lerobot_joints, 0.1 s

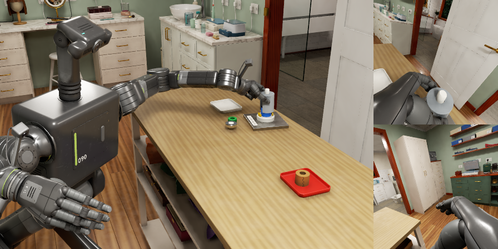R joints 18 52 43 142 -105 83 -111, 390 -303 227, 50 65 -58, 87 -42 28, 96, tips 15 -12 123, 21 106 124, 4 106 125, -13 107 122, -28 104 102. L joints 123 105 -107 105 29 -75 136, 403 718 111, 73 30 -62, 39 -92 0, 52, tips 15 -12 124, 24 -79 126, 6 -79 125, -10 -43 56, -22 -42 51. Torso joints 193. Base. Camera 888 -785 699, -46 79 -41, 87 49 -2
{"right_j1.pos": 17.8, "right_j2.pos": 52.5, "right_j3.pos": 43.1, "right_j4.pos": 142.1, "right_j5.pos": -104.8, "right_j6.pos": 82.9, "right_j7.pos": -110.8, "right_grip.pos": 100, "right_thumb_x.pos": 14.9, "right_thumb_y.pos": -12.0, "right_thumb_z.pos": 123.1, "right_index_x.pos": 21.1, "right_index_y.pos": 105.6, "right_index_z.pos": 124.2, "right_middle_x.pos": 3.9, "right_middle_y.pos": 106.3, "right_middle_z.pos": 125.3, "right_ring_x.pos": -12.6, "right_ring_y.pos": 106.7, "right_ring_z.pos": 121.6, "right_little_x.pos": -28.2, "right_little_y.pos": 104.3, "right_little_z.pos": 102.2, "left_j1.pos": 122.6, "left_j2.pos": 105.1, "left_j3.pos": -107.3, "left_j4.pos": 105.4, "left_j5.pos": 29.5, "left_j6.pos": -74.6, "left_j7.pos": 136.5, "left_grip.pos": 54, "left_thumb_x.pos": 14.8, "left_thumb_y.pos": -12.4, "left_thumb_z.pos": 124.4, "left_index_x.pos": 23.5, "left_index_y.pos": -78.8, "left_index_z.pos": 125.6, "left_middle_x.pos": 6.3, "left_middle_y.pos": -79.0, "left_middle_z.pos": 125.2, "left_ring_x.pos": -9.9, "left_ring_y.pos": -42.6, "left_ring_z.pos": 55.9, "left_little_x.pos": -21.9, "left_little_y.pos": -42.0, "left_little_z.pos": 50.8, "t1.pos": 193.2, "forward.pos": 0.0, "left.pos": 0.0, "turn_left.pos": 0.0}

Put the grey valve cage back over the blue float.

{"right_j1.pos": 17.8, "right_j2.pos": 52.5, "right_j3.pos": 43.1, "right_j4.pos": 142.1, "right_j5.pos": -104.8, "right_j6.pos": 82.9, "right_j7.pos": -110.8, "right_grip.pos": 100, "right_thumb_x.pos": 14.9, "right_thumb_y.pos": -12.0, "right_thumb_z.pos": 123.1, "right_index_x.pos": 21.1, "right_index_y.pos": 105.6, "right_index_z.pos": 124.2, "right_middle_x.pos": 3.9, "right_middle_y.pos": 106.3, "right_middle_z.pos": 125.3, "right_ring_x.pos": -12.6, "right_ring_y.pos": 106.7, "right_ring_z.pos": 121.6, "right_little_x.pos": -28.2, "right_little_y.pos": 104.3, "right_little_z.pos": 102.2, "left_j1.pos": 122.2, "left_j2.pos": 105.2, "left_j3.pos": -107.9, "left_j4.pos": 105.5, "left_j5.pos": 29.0, "left_j6.pos": -74.0, "left_j7.pos": 137.5, "left_grip.pos": 38, "left_thumb_x.pos": 15.1, "left_thumb_y.pos": -24.4, "left_thumb_z.pos": 123.3, "left_index_x.pos": 23.0, "left_index_y.pos": -73.7, "left_index_z.pos": 124.8, "left_middle_x.pos": 6.3, "left_middle_y.pos": -72.9, "left_middle_z.pos": 124.1, "left_ring_x.pos": -10.0, "left_ring_y.pos": -42.1, "left_ring_z.pos": 56.5, "left_little_x.pos": -21.4, "left_little_y.pos": -41.6, "left_little_z.pos": 51.0, "t1.pos": 193.2, "forward.pos": 0.0, "left.pos": 0.0, "turn_left.pos": 0.0}
